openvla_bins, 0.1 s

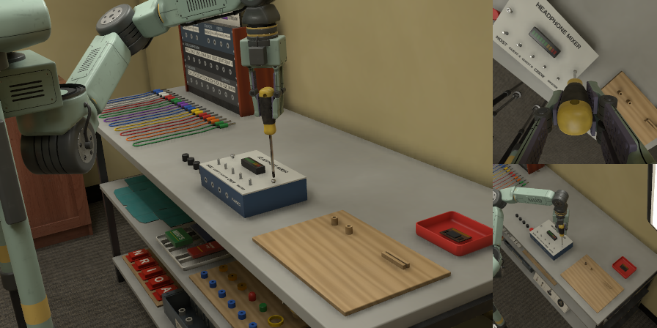R 45 -119 1329, 8 94 34, 94 4 -34, 30. Base. Camera 576, -8 -94 -34

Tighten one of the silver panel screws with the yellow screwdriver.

128 129 129 127 128 128 41 128 128 128
